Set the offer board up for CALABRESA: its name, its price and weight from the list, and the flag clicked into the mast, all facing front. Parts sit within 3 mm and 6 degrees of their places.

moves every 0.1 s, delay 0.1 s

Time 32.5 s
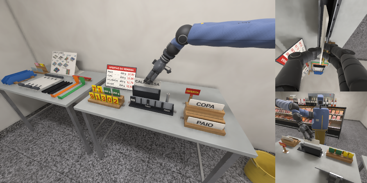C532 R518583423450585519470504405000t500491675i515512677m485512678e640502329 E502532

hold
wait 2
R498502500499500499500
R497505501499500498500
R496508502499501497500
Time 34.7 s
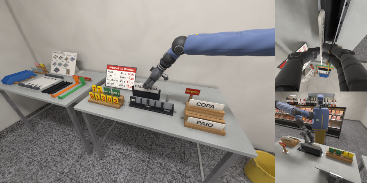C532 R516596426456584531460513409000t500490676i515511677m485511677e639506332 E502532

hold
hold
hold
Rt500506497i500493497m500493497
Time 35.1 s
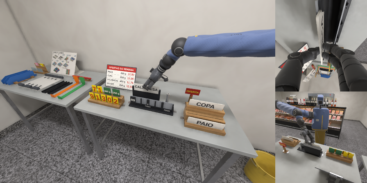C532 R516596426456584532460514410000t500490676i515511677m485511677e640507332 E502532

R499500499t500501500i500499500m500499500
R499499499t500499500i500502500m500502500
R499496499t500498500i500503500m500503500
R499489499t500497500i500504500m500504500
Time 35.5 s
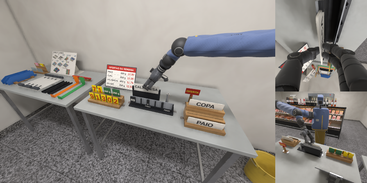C532 R517596426456584532460514410004t500488676i515513678m485514678e640507332 E502532

R497479499t500496500i500504500m500504500
R488474501500499500500t500496500i500502500m500502500
R476475503499499500500t500496500i500502500m500501500e482488508
R462486506498499501500m500501500e472492517
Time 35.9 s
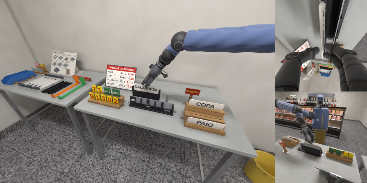C532 R512587427456584531460513409011t500483676i515516678m485517678e635502333 E502532

R452497508e466499523
R447505508499499501500t500499500e463505526
R447504508499498502500e462506525
R448504508499498502500e462506524
